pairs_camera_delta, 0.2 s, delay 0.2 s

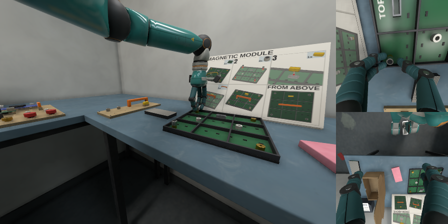R 232 -136 -47, 0 96 27, -84 -14 52, 126, tips 0 -75 146, 12 74 147, -12 74 147. L 125 -22 484, 0 96 27, -65 21 -73, 21, tips 0 19 146, 12 -19 146, -12 -19 147. Base. Head 33 16. Camera 941, 0 -96 -27

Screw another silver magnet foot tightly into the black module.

R: position x=+0 y=+0 z=+0 | L: position x=-17 y=-30 z=-6 rotation rx=+0.0 ry=-9.0 rz=-2.5 grip=-1 thumb thumb_x=+0 thumb_y=+0 thumb_z=+0 index index_x=+0 index_y=+0 index_z=+0 middle middle_x=+0 middle_y=+0 middle_z=+0 | base forward=+0 left=+0 turn_left=+0.0 | head pan=-0.1 tilt=+0.0
